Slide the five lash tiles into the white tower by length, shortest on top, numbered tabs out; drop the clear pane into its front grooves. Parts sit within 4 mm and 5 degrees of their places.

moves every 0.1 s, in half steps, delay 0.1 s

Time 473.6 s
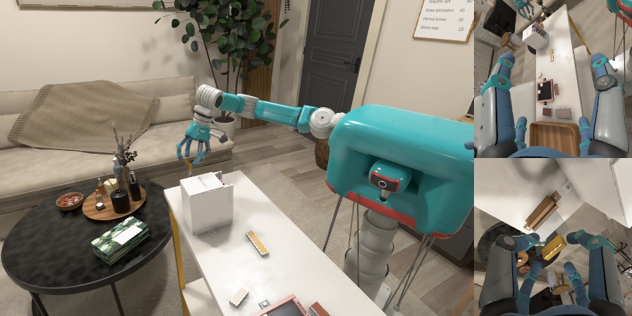C528 R461612450468593483417464457054t500466623i534500623m500534623r466500623e510587519 L608561344433561542556504583126t500573623i573500623m500427623r427500623e686587312

R498510499
R499504502
hold
hold
Rt500503500i496500500m500495500r504500500
Rt500504500r505500500
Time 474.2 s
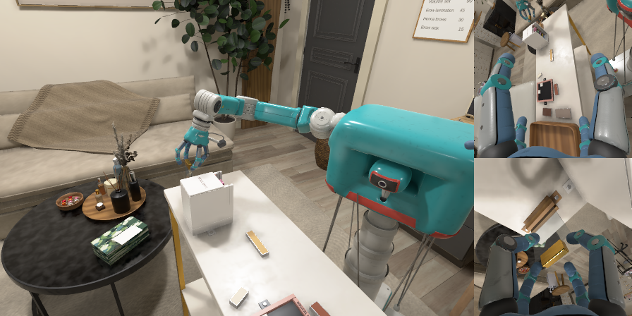C528 R460614450468593483417464457053t500466623i534500623m500533623r467500623e510588519 L608561344433561542556504583126t500573623i573500623m500427623r427500623e686587312

Rt500504500i496500500m500495500r505500500
Rt500504500i496500500m500494500r505500500
Rt500504500i496500500m500495500r505500500
Rt500504500i496500500m500495500r505500500
Rt500504500i496500500m500494500r502500500
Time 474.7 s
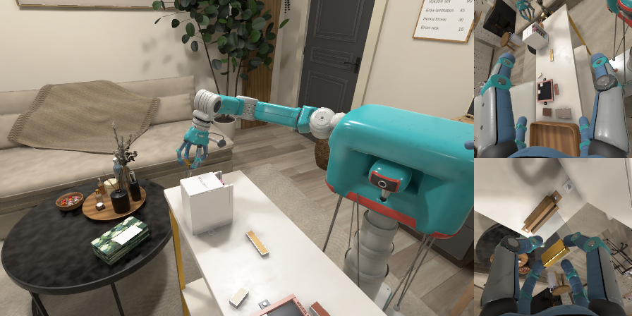C528 R460614450468593483417464457039t500473623i529500623m500525623r473500623e510588519 L608561344433561542556504583126t500573623i573500623m500427623r427500623e686587312

Rt500504500i501500500m500494500r500500499
Rt500504501i501500500m500494500
Rt500504501m500494500
Rt500504500m500494500
Rt500506500m500494500r499500501
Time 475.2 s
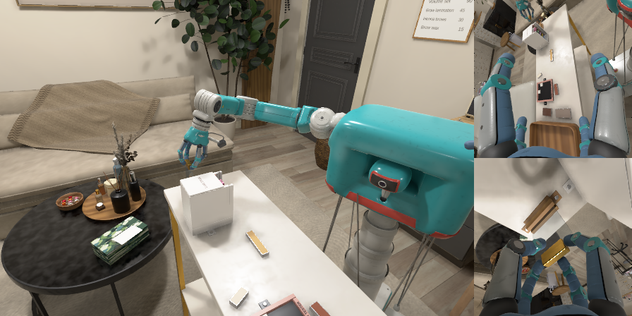C528 R460614450468593483417464457027t500478624i529500623m500518624r473500623e510588519 L608561344433561542556504583126t500573623i573500623m500427623r427500623e686587312

Rt500506500m500494500
Rt500505500m500494499r499500500
Rt500506500m500494500
Rt500506500m500494500
Rt500501499i498500500m500498499r501500500
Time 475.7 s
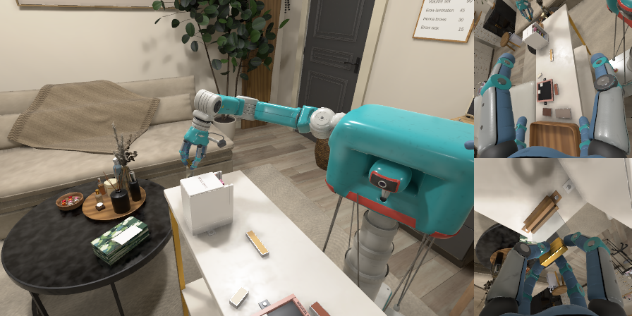C528 R460614450468593483417464457012t500486624i529500623m500511624r472500623e510588519 L608561344433561542556504583126t500573623i573500623m500427623r427500623e686587312

Rt500510494i483500494m500483489r517500494
Rt500520486i469500484m500470475r531500484
Rt500527480i462500476m500464466r538500476
R502498501t500525481r536500477
R502490501t500524482
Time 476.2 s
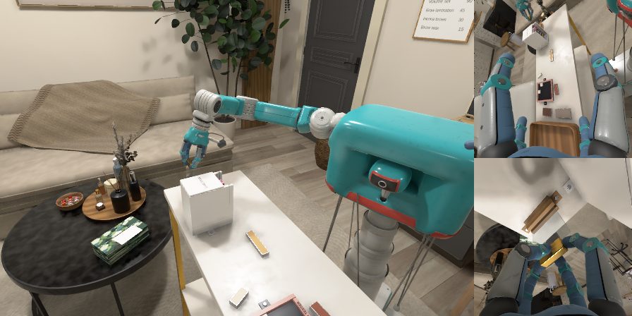C528 R460614450468593483417464457007t500488622i526500622m500509623r475500622e510588519 L608561344433561542556504583126t500573623i573500623m500427623r427500623e686587312

R502476501
R502454501
R504432499500500500500
R514410496501498498500
R521396492e494444467
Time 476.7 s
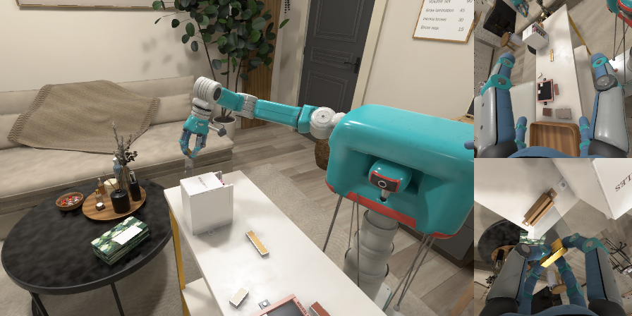C528 R461599449469594483417465456007t500488622i526500622m500509622r475500622e508583514 L607561344433561542556504583126t500573623i573500623m500427623r427500623e686587312

R528394484501500496500e499426464
R537396476502500494500e502422459
R548410460504498495500e503428449
R556424446503498497500e505436445
R563452432501500496500e506448447
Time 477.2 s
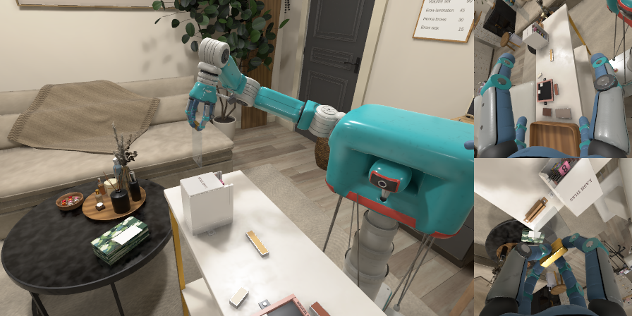C528 R472573440473595486416470455007t500488622i526500622m500509622r475500622e509564503 L608561344433561542556504583126t500573623i573500623m500427623r427500623e686587312

R568476423501500496500e508452448
R562496427e509460457
R552506439501500498500e509468465
R535508461e507478477
R520506477e504488487
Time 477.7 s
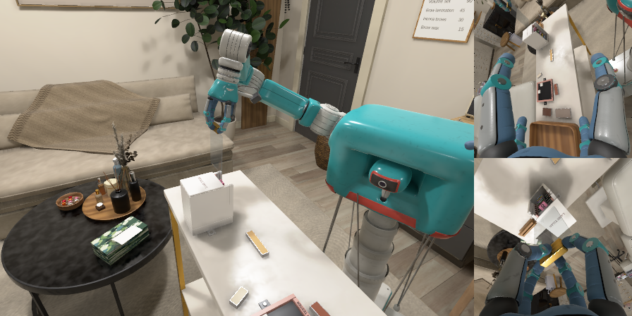C528 R487571422475596487415472455007t500488622i526500622m500509622r475500622e511555492 L608561343433561542556504583126t500573623i573500623m500427623r427500623e686587312

R509504490e502494492
Re501496496
hold
hold
R505502504
R508506507501500498500t500523484i464501477r536501477e505492510
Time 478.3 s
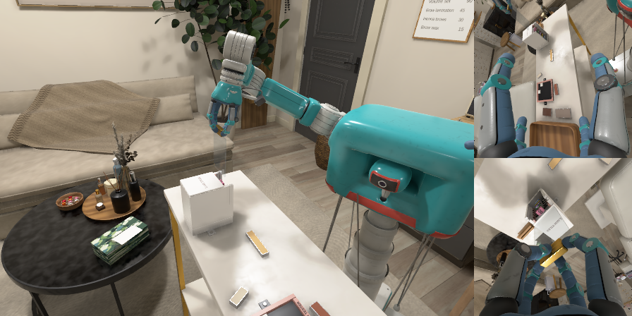C528 R488571421476596487415472455007t500488622i526500622m500509622r475500622e511554492 L608561344433561542556504583126t500573623i573500623m500427623r427500623e686587312

R511512512e507488517
R514516517501502498500
R510524514
R505530506
R504530501501500498500
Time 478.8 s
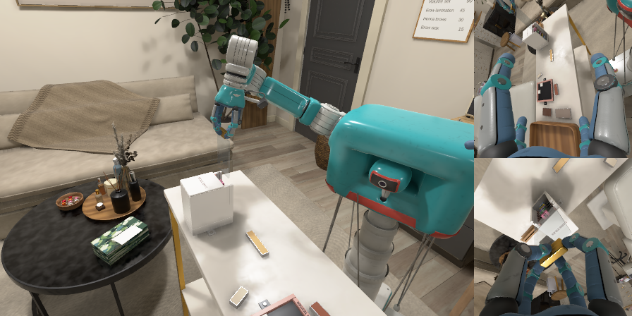C528 R490576423477597488415474455007t500488622i526500622m500509622r475500622e511554496 L608561344433561542556504583126t500573623i573500623m500427623r427500623e686587312

R502524501
R502516501
R501512503
hold
hold
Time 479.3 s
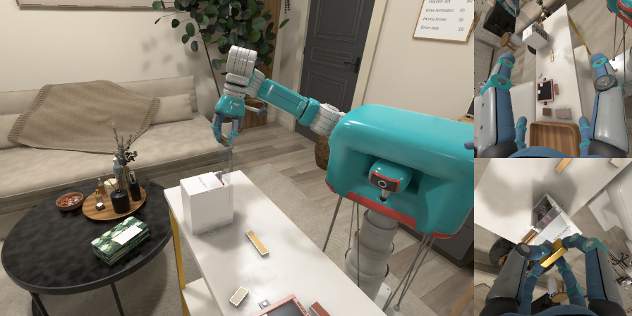C528 R490580423478597488414475455007t500488622i526500622m500509622r475500622e511556497 L608561344433561542556504583126t500573623i573500623m500427623r427500623e686587312

hold
R502508501
R502518501
R501534503
R501550503
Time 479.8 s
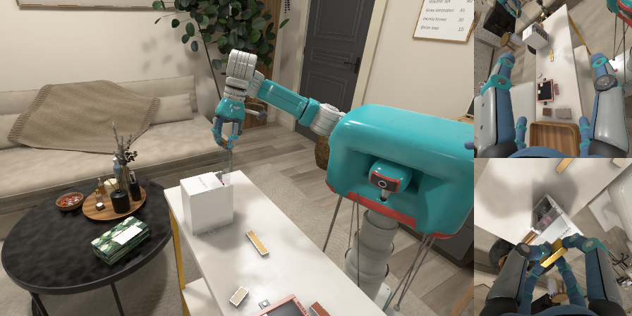C528 R490584423478597488414475455007t500488622i526500622m500509622r475500622e510557498 L608561344433561542556504583126t500573623i573500623m500427623r427500623e686587312

R500564500
R500574500
R502572501
R501566503i464501477r536501477
R501554503i464501477r536501477e500508508
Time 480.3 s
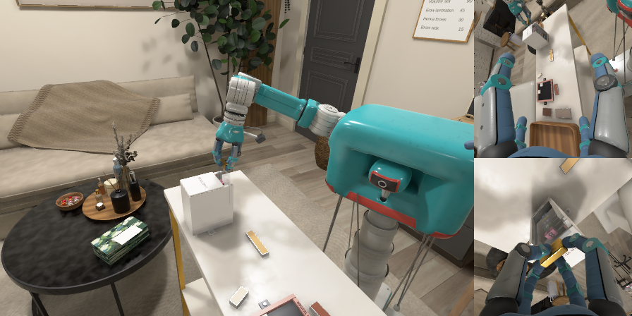C528 R490603423478597488414475455007t500488622i526500622m500509622r475500622e509563502 L608561344433561542556504583126t500573623i573500623m500427623r427500623e686587312

R502542501i464501477r536501477
R502526501i464501477r536501477
R499518502i464501477r536501477
Ri464501477r536501476
R502504501i464501477r536501477
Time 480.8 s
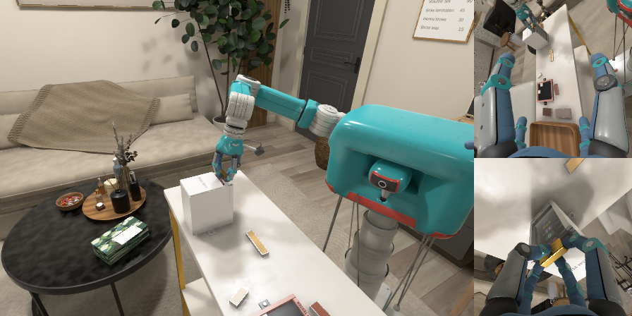C528 R490609423478597488414475455007t500488622i526500622m500509622r475500622e508564502 L608561344433561542556504583126t500573623i573500623m500427623r427500623e686587312

Ri464501477r536501477
Ri464501477r536501477
R502502501i464501477r536501477
Ri464501477r536501477
Ri464501477r536501477
Ri464502477r536501477
Ri464502477r536501477
Ri464502477r536502477
Ri464502477r536502477
Ri464502477r536502477
Rt500522485i465502479m501467470r535502478
R501502503499500502500t500511494i481501492m500481488r519501492
R501504503499500504500t500499500i500500501m500499500r500500501
R499504502496500505500t500498500i501500500m500501500r499500500
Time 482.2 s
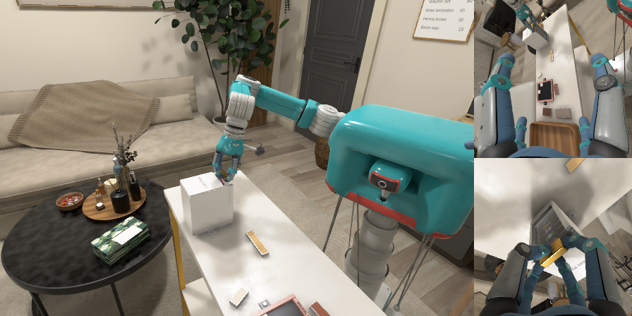C528 R491609424477597488415474455008t500488622i526500622m500509622r475500622e509564503 L608561344433561542556504583126t500573623i573500623m500427623r427500623e686587312

R499504502496502505500t500498500i502500500m500503500r498500500
R499504502499502504500t500497499i503500499m500503499r497500499
R501504503499500504500t500487500i509500500m500514499r491500500
R503494503496500505500t500479500i518500500m500525499r483500500
R507478504496500507500t500482501i513500501m500522501r487500501
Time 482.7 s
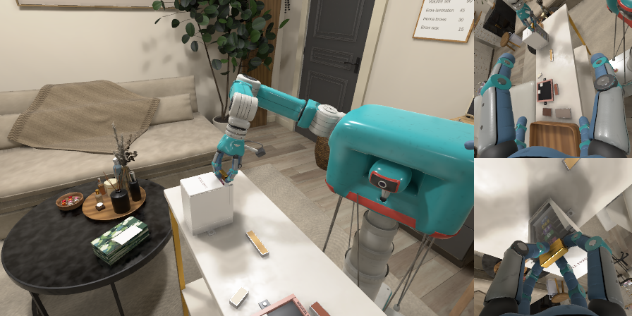C528 R490610423474595486416470456018t500482622i531500622m500514622r471500622e509565504 L608561344433561542556504583126t500573623i573500623m500427623r427500623e686587312

R522458511494500513500i506500501r494500501
R538440520490500518500i498500501r501500501
R551434531489500522500i495500500r505500500
R564440537488500524500i494500500r505500500
R557454532490500520500
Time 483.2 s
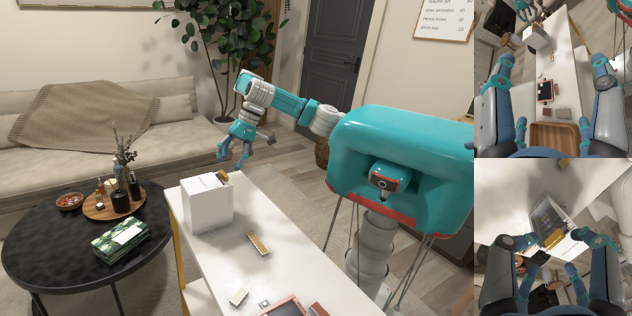C528 R497597427461590479421456458057t500465623i541500624m500535623r461500623e512561510 L608561344433561542556504583126t500573623i573500623m500427623r427500623e686587312

R540470521495500511500
R522486511497500503500
hold
R501500503500500500500
hold
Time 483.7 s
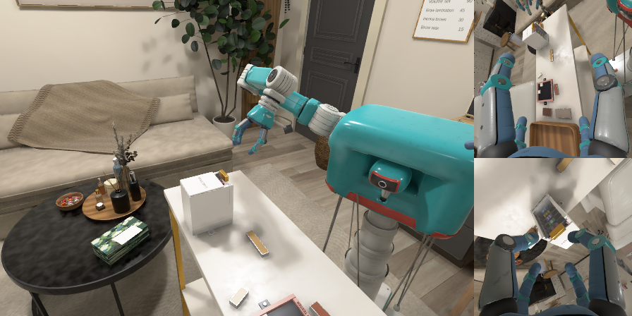C528 R507589432453584474425446461058t500464623i536500623m500536623r464500623e515558516 L608561344433561542556504583126t500573623i573500623m500427623r427500623e686587312

hold
hold
hold
R502502501
hold
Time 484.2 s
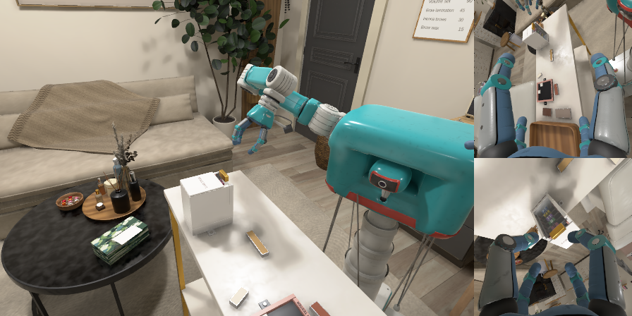C528 R506589432453584474425446461058t500464623i536500623m500536623r464500623e515558515 L608561344433561542556504583126t500573623i573500623m500427623r427500623e686587312

hold
hold
hold
hold
hold
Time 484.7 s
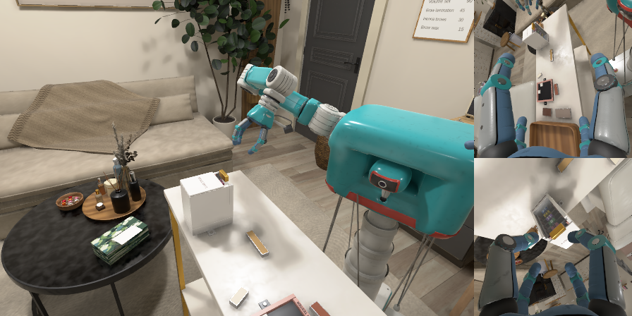C528 R507589432453584474425446461058t500464623i536500623m500536623r464500623e515558515 L608561344433561542556504583126t500573623i573500623m500427623r427500623e686587312

done
